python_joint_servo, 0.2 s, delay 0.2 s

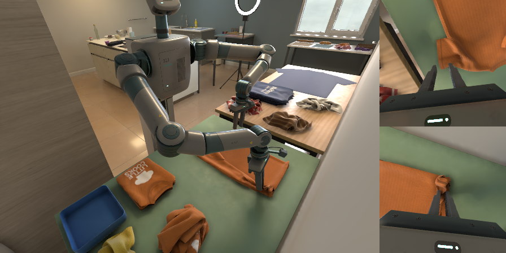R joints 68 17 -83 76 59 -79 52, 720 -64 25, 21 0 -98, 14 -99 3, 14. L joints 84 49 -111 132 68 -74 73, 425 227 62, 0 0 -100, -24 -97 0, 40. Torso joints 718. Base. Camera 852 -616 699, -59 57 -57, 72 70 -4
right.servo_j([1.186, 0.297, -1.445, 1.325, 1.026, -1.376, 0.906])
right.gripper.move(0.014)
left.servo_j([1.457, 0.857, -1.939, 2.301, 1.194, -1.291, 1.270])
left.gripper.move(0.040)
torso.move(0.718)
base.move(0.000, 0.000, 0.000)

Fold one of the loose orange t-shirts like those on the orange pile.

right.servo_j([1.186, 0.296, -1.445, 1.322, 1.027, -1.377, 0.904])
right.gripper.move(0.007)
